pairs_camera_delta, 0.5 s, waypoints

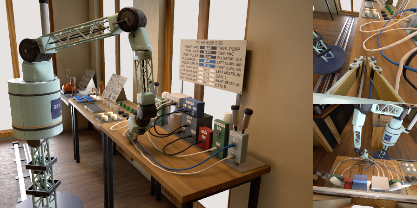R -158 216 1660, -32 52 79, 91 -8 42, 14. Base. Camera 639, 2 -97 -24

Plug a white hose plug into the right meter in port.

position x=+106 y=-144 z=-97 rotation rx=-0.6 ry=+14.7 rz=+3.5 grip=-14 | base forward=+0 left=+0 turn_left=+0.0
